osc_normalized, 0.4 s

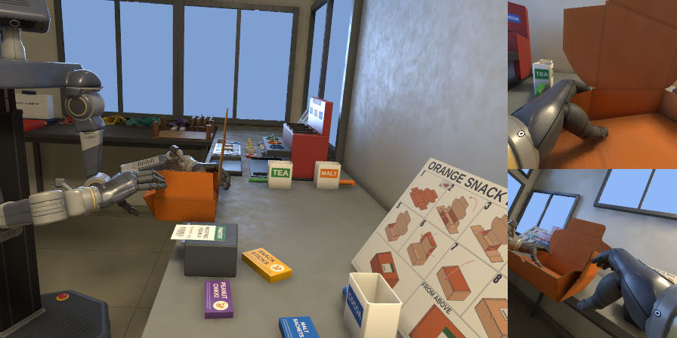R 536 -35 874, 28 78 -56, 42 42 80, 88, tips 15 -5 124, 21 99 126, 4 99 125, -12 99 122, -28 99 105. L 563 306 813, 63 -57 -53, -78 -45 -45, 51, tips 19 -3 125, 26 -66 125, 4 -71 125, -12 -73 122, -27 -78 109. Base. Camera 1125 -782 1204, -35 90 -25, 92 38 6

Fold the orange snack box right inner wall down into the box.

[-0.095, 0.216, 0.013, 0.068, 0.120, -0.179, -0.85, 0.000, 0.000, 0.000, 0.000, 0.000, 0.000, 0.000, 0.000, 0.000, 0.000, 0.000, 0.000, 0.000, 0.000, 0.000, 0.000, 0.002, -0.001, 0.000, 0.000, 0.000, -0.03, 0.000, 0.000, 0.000, 0.000, 0.000, 0.000, 0.000, 0.000, 0.000, 0.000, 0.000, 0.000, 0.000, 0.000, 0.000, 0.000, 0.000, 0.000]
